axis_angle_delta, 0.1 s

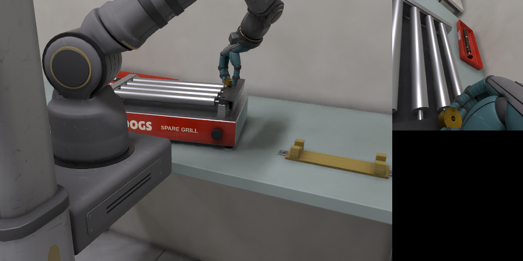R 504 -91 145, 0 0 -100, 56 83 0, 22, tips 12 22 104, 18 57 105, 4 56 105. Base. Camera -448 -441 398, 84 39 -36, 43 -90 1

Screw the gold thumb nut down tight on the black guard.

position: 0.2 0.2 0.1; rotation: -0.45 0.50 0.73 0.1; gripper: 2.1; thumb: 0.0 -0.1 0.0; index: 0.0 0.1 0.0; middle: 0.0 0.1 0.0
base: 0.0 0.0 0.0
